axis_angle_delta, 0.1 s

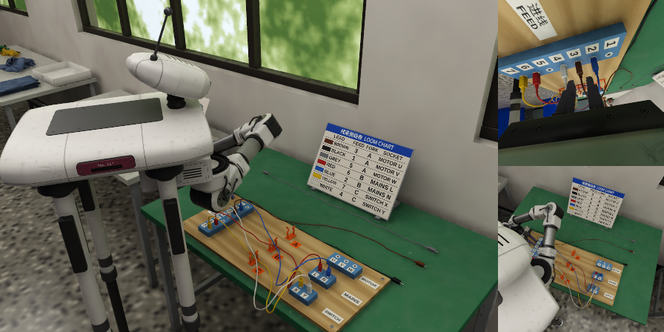R 349 337 105, 35 -60 -72, 88 48 2, 21. Base. Camera 116 -1170 1080, 18 86 -48, 97 -23 -5

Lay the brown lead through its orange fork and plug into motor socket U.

position: 1.0 -0.5 3.2; rotation: 0.32 -0.63 -0.71 6.0
base: 0.0 0.0 0.0
